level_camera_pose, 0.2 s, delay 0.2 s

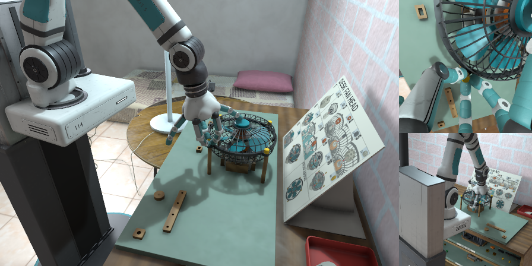R 26 425 663, 22 97 2, 25 -3 -97, 7, tips 0 -9 143, 111 -36 130, 7 11 145, -7 10 145, -110 -36 130. Base. Camera 567, 0 52 85, 100 0 0
R507606416522597502525497403007t500500500i500500500m500500500r500500500l500500500 B500500500

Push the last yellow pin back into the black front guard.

R507609416522598502525497403031t500534468i499500500m479470468r521471469l499500499
